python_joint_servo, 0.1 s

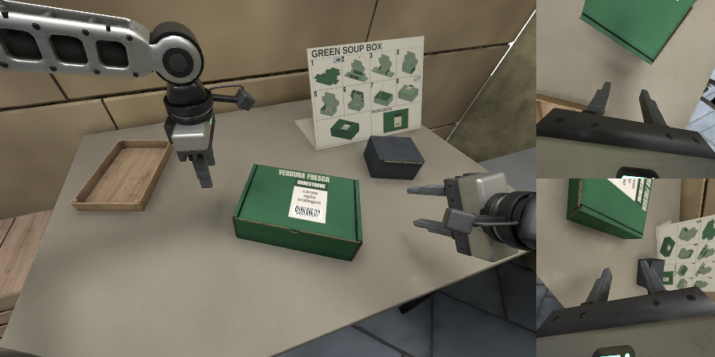R joints 107 76 -125 137 44 -40 -37, 419 -206 146, 62 34 -71, 62 34 71, 50. L joints 113 47 -114 111 102 -78 -14, 413 191 171, 1 0 -100, -96 -27 -1, 51. Torso joints 424. Base. Head 11 46. Camera 119 16 479, 68 13 -72, 19 -98 0
right.servo_j([1.872, 1.331, -2.179, 2.385, 0.763, -0.700, -0.651])
right.gripper.move(0.050)
left.servo_j([1.969, 0.815, -1.990, 1.943, 1.777, -1.359, -0.248])
left.gripper.move(0.051)
torso.move(0.424)
base.move(0.000, 0.000, 0.000)
head.move(0.190, 0.799)

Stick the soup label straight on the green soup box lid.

right.servo_j([1.873, 1.331, -2.180, 2.383, 0.764, -0.699, -0.653])
left.servo_j([1.976, 0.861, -1.994, 1.941, 1.777, -1.385, -0.272])
head.move(0.189, 0.796)
